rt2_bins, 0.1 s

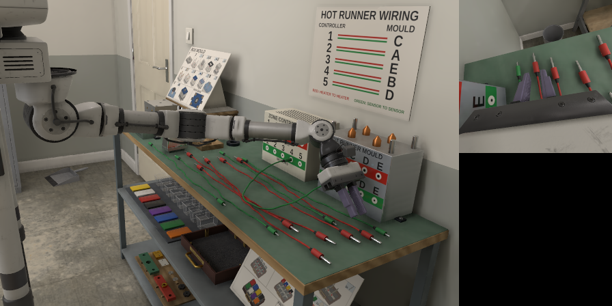R 884 -381 56, 0 -70 -71, -100 0 0, 21. Base. Camera 147 -995 505, 48 82 -32, 87 -50 3

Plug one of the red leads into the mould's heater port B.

0 128 123 122 128 128 128 207 128 128 128
